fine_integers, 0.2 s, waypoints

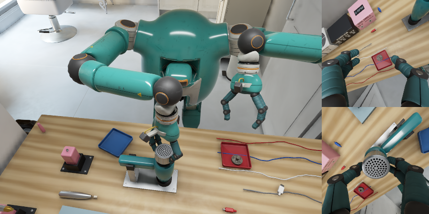R 513 -28 194, 14 -2 -99, -69 -72 -8, 49, tips 0 -33 145, 12 33 146, -12 33 146. L 407 206 256, 49 4 -87, -48 -82 -31, 74, tips 0 46 145, 12 -45 147, -12 -45 147. Base. Camera 844 4 770, -67 -8 -74, -10 99 -2
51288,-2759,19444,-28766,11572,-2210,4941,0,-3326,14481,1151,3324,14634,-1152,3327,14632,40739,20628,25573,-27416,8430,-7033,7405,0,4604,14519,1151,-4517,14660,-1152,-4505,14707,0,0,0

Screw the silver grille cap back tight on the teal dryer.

51389,-2764,19044,-28781,11540,-2231,3450,0,-67,13288,1151,628,13838,-1151,657,13854,40741,20639,25570,-27414,8428,-7032,7452,0,4628,14518,1152,-4507,14626,-1152,-4509,14700,3,14,1
